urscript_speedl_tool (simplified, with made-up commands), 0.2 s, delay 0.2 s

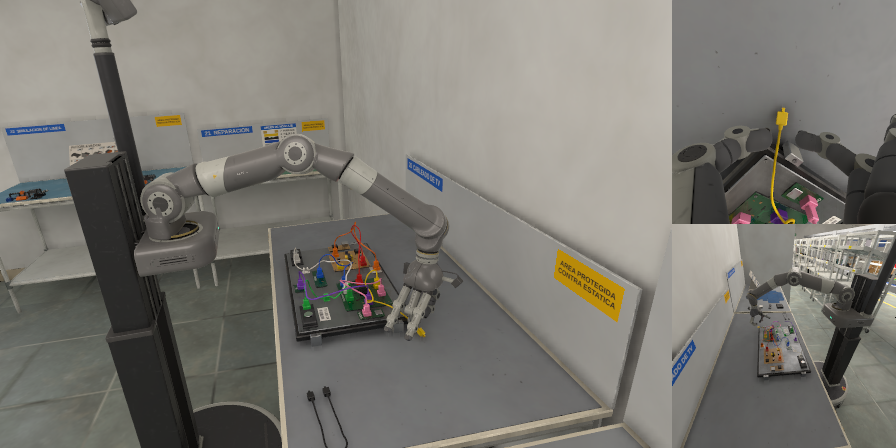R 197 685 991, -10 99 -10, -62 -14 -77, 26, tips 0 -26 158, 30 125 157, 0 23 160, -30 124 157. Base. Camera 739, -2 36 93, 100 6 0

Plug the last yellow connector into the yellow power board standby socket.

speedl(in_tool([-0.002, 0.001, 0.004, 0.00, -0.02, 0.04]), a=5)
rq_move(212)
set_thumb([0.000, 0.000, 0.000])
set_index([0.000, 0.000, 0.000])
set_middle([0.000, 0.000, 0.000])
set_ring([0.000, 0.000, 0.000])
set_base([0.000, 0.000, 0.00])
